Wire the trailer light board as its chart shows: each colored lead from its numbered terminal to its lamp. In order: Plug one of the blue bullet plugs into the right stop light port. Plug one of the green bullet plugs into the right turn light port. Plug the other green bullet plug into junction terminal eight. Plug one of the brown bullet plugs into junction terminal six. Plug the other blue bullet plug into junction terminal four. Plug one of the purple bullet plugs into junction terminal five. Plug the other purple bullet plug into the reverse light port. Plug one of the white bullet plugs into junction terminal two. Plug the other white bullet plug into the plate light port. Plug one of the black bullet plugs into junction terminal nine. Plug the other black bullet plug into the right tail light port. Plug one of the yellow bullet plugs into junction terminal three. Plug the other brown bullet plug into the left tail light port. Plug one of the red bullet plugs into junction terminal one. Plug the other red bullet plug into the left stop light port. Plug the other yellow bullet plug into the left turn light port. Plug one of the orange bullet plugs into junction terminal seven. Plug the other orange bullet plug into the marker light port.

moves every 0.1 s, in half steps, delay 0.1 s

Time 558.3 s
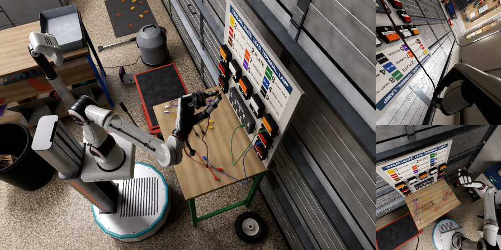C558 R515711419586458530468500595000t519553676i523582678m510564589r486561579l469560572e377724418

hold
hold
hold
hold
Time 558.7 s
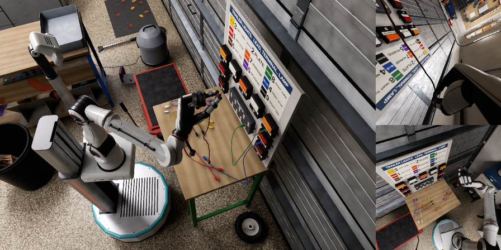C558 R515711419586458530468500595000t519553676i523582678m510564589r486561579l469560572e377724418

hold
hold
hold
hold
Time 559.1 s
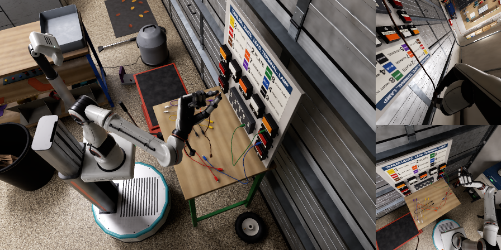C558 R515711419586458530468500595000t519553676i523582678m510564589r486561579l469560572e377724418

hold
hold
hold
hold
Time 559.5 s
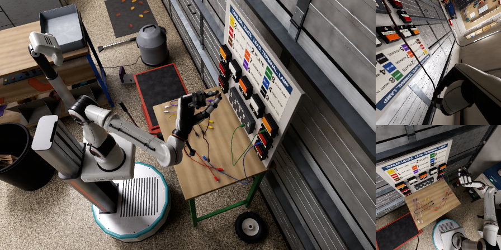C558 R515711419586458530468500595000t519553676i523582678m510564589r486561579l469560572e377724418

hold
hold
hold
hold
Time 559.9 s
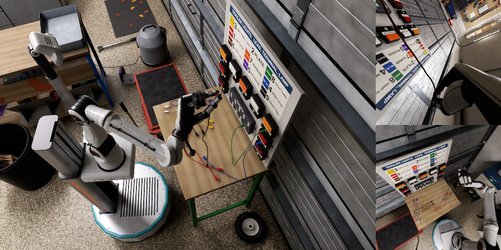C558 R515711419586458530468500595000t519553676i523582678m510564589r486561579l469560572e377724418

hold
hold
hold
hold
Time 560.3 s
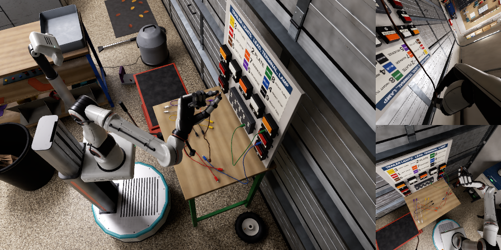C558 R515711419586458530468500595000t519553676i523582678m510564589r486561579l469560572e377724418

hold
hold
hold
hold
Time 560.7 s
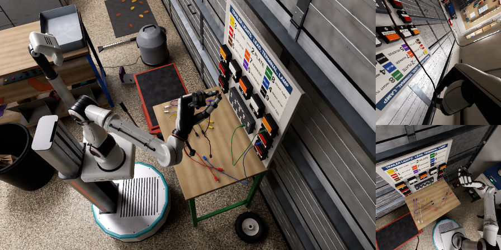C558 R515711419586458530468500595000t519553676i523582678m510564589r486561579l469560572e377724418

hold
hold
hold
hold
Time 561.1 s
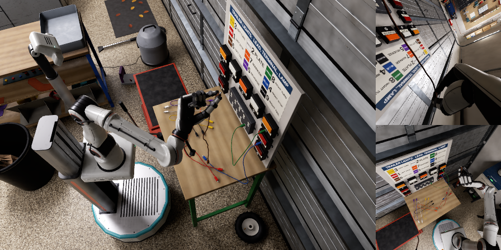C558 R515711419586458530468500595000t519553676i523582678m510564589r486561579l469560572e377724418

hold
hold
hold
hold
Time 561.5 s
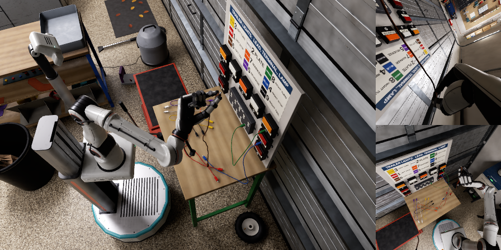C558 R515711419586458530468500595000t519553676i523582678m510564589r486561579l469560572e377724418

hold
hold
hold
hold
